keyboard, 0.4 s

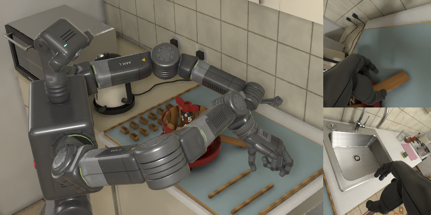R 223 921 1121, 0 100 0, 97 0 -24, 60, tips 15 9 124, 24 84 125, 6 84 125, -10 40 66, -21 39 59. L 194 1093 1558, -17 98 -2, 12 0 -99, 27, tips 15 -18 124, 15 -76 126, 6 -43 74, -10 -40 66, -22 -39 60. Base. Camera 1186, -4 53 84, 100 7 0

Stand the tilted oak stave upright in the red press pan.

L> d2 f13 s1 q1 x1
